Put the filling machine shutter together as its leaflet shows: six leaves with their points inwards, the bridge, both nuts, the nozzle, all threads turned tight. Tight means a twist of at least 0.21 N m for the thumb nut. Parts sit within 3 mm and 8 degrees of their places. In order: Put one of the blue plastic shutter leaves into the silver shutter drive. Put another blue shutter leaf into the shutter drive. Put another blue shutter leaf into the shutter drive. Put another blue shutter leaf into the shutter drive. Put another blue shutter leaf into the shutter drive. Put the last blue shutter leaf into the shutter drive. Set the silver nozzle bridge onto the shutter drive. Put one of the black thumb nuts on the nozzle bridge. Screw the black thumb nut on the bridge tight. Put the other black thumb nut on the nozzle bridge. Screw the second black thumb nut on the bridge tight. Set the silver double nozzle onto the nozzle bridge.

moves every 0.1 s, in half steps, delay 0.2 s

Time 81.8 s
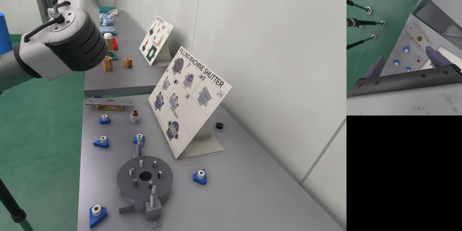C533 R415553429498600506547496588110e452523349

hold
R500494500
R500480500e500482500
R500464500e500464500
R500454500e500454500
R500450500e499454502
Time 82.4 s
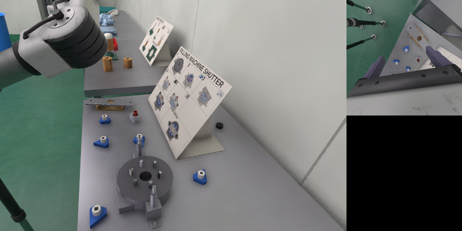C533 R415548429498600506547496588110e452519349

R500452500e499454502
R500462500e500458500
R500480500e501472498
R500494500e503490500
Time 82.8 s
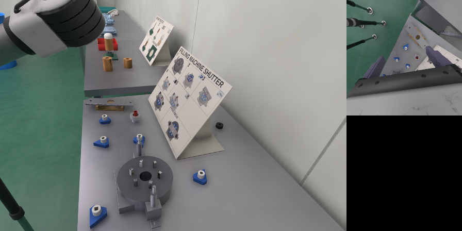C533 R415538429498600506547496588110e452509349

hold
hold
hold
hold
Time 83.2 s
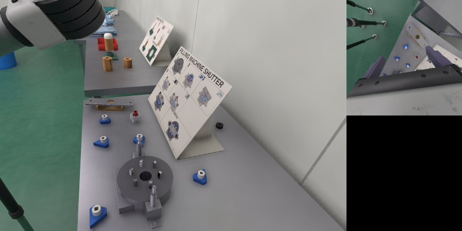C533 R415538429498600506547496588110e453508349

R501506498500506500460
R507518495503514500460
R512534492506524499460
R517546488504532501460
R520556485504534501460
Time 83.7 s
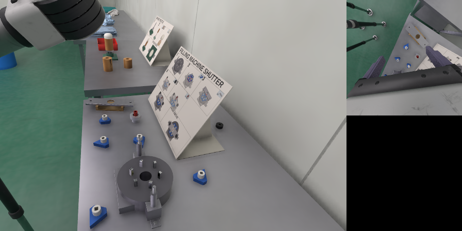C533 R415540428499600507553494584100e453509346

R521558483507536501460
R519560482507536501464
R519560482506534502500
R521560483506534502500
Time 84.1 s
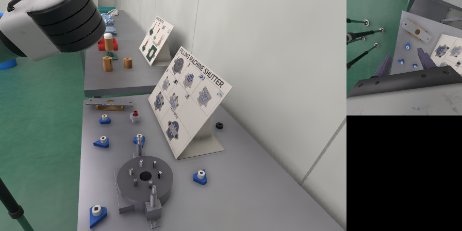C533 R420552425501599512574492567054e456513337

R522560485507536503500
R521560483507536503500
R521560483507534503500
R521562483507534503500
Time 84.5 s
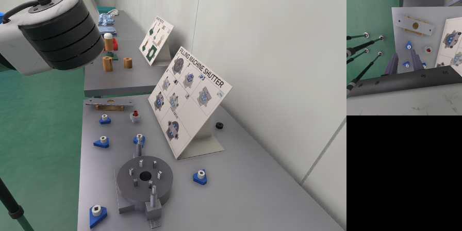C533 R424566421502599516589491545034e457518328

R521562483507534503500
R521562483507534503500
R521562483506536505500e503538467
R521562483508536506500
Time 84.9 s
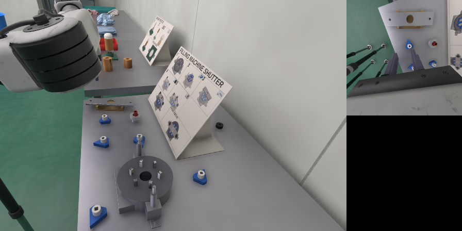C533 R429579418504598521598492520034e457524320

R520562485508534506500
R520562485508532506500
R520560488508532506500
R513552493506526505500
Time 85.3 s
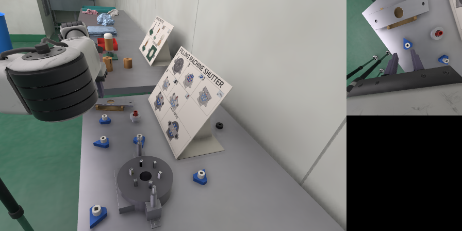C533 R433593415506597525600496493034e458532314

R508538499504518501500
R504520501503508500500
hold
hold
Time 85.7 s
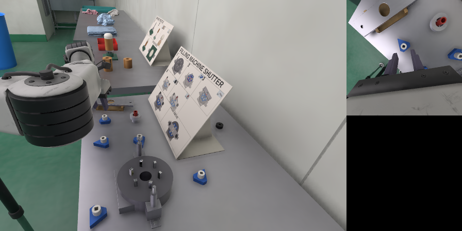C533 R436603413507596528597500476034e457538311

hold
R499510504
R499524507
R500536513
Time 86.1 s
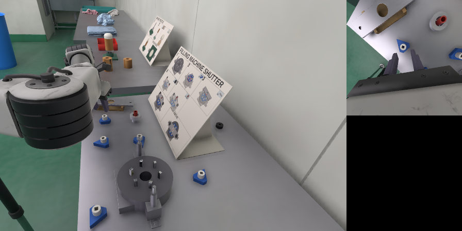C533 R436604413507596528597500476034e457538311

R500544516
R502540514
R502532510
R501522506
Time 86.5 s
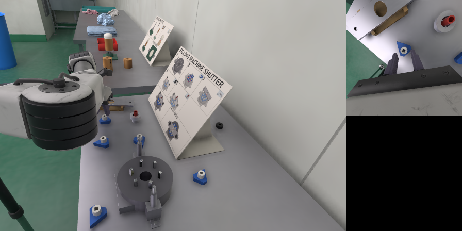C533 R436612416507596528597500476034e459543315

R501514506
hold
hold
R500500500499500502466
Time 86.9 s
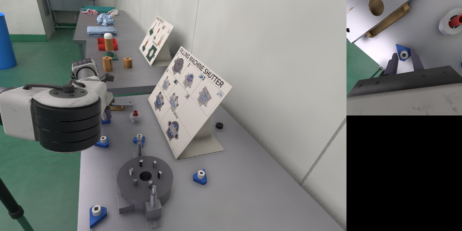C533 R436616418507596528597500476034e459545317

hold
hold
hold
hold
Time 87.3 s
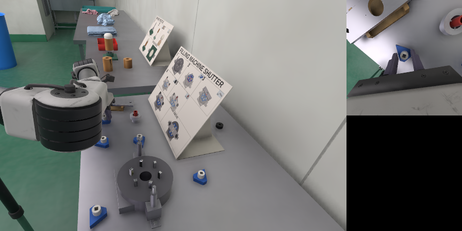C533 R436616418507596528597500476024e459545317

hold
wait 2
R501480498
R503460497500504500500
R509444482499514502500
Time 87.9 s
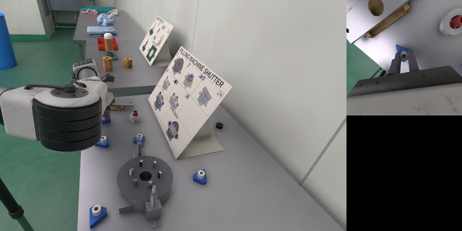C533 R436615418507596528597500476019e459544316

R519438464497524503500
R527444450495532503500
R533456442495534503500
R535464441495534503500
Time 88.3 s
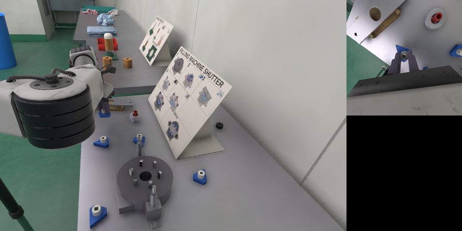C533 R440602411509596525592501460019e457537309

R534466438496536502500
R534470438496536502500
R534472438496536502500
R534474438496536502500
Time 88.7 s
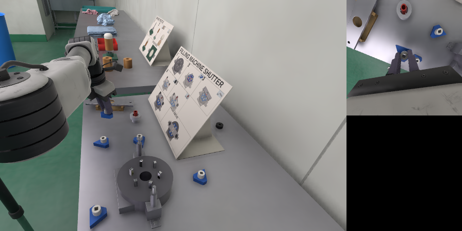C533 R447595397513597519578502438019e451531297

R534476438497536500500
R534476438497534500500
R536478436498534499500
R537480438498536499500e465490457
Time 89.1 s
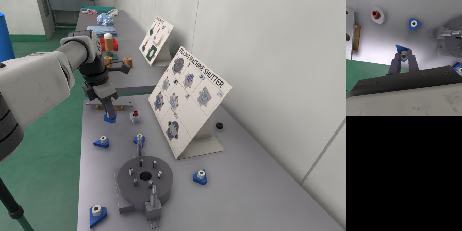C533 R455589383516598513559501419019e444527286

R534482438497536497500e467490461
R534482438497536497500
R534482438500536497500
R534486438500536497500
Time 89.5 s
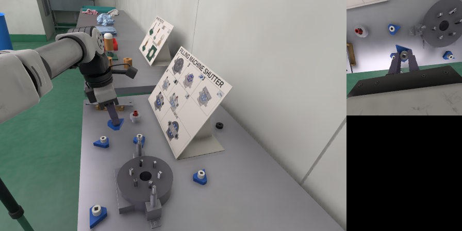C533 R462585369520598507535499406019e436525276

R534488438500534497500
R535488441499534494500
R535490441499536494500
R532496441501534496500
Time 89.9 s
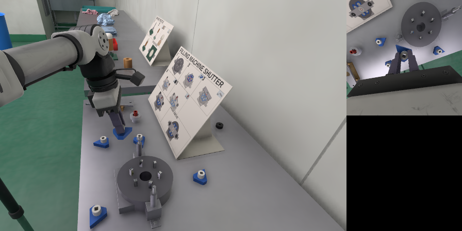C533 R470582356524597501509499400019e428523269

R531502445502532494500
R523510459499526494500
R513516477500518497500
R505512491500510497500
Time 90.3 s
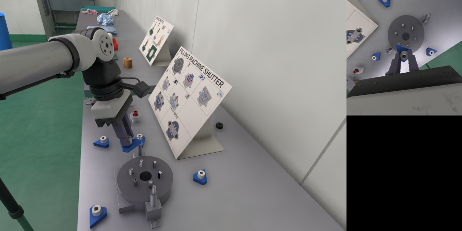C533 R476583344527596496485500401019e423522265

hold
hold
hold
R502512501
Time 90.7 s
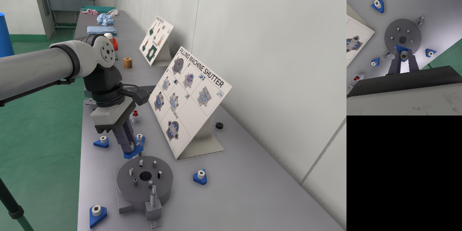C533 R476584343528596495480500402019e423522265

R502526501502498501500
R503542500
R501554498
R501554498500498500500
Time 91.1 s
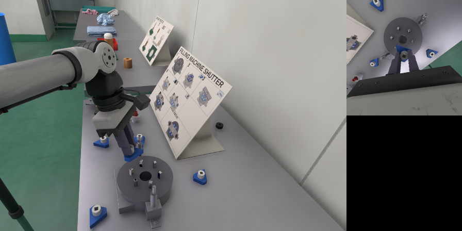C533 R477590343528596495481501402019e423525264

R501546498
R501536498
R500528500
R500524500
